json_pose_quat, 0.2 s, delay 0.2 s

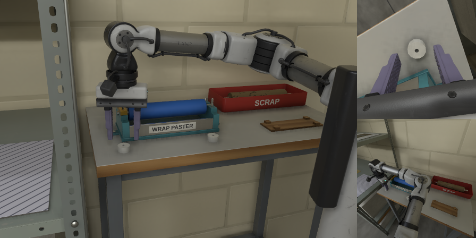R 477 487 44, -1 1 -100, -3 100 1, 50. Camera -228 385 350, 94 -4 -35, -3 -100 3
{"arm": {"position": [0.477, 0.487, 0.044], "rotation": [0.006, 0.016, -1.000, -0.006], "gripper": 0.050}}

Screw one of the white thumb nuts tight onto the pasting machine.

{"arm": {"position": [0.478, 0.487, 0.022]}}
